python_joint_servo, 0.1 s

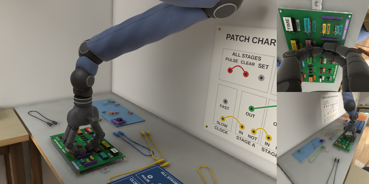R joints 78 57 -119 131 -62 -31 22, 428 -302 24, 1 0 -100, -73 69 -1, 2, tips 0 -14 157, 15 11 159, -15 11 159. Torso joints 841. Camera -346 -635 507, 94 18 -30, 20 -98 4
arm.servo_j([1.363, 1.001, -2.084, 2.292, -1.091, -0.535, 0.376])
arm.gripper.move(0.002)
arm.move_thumb(0.000, -0.014, 0.157)
arm.move_index(0.015, 0.011, 0.159)
arm.move_middle(-0.015, 0.011, 0.159)
torso.move(0.841)

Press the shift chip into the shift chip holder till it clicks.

arm.servo_j([1.337, 0.995, -2.087, 2.266, -1.064, -0.545, 0.348])
arm.gripper.move(0.000)
arm.move_thumb(0.000, -0.003, 0.153)
arm.move_index(0.015, 0.003, 0.156)
arm.move_middle(-0.015, 0.003, 0.156)
torso.move(0.839)
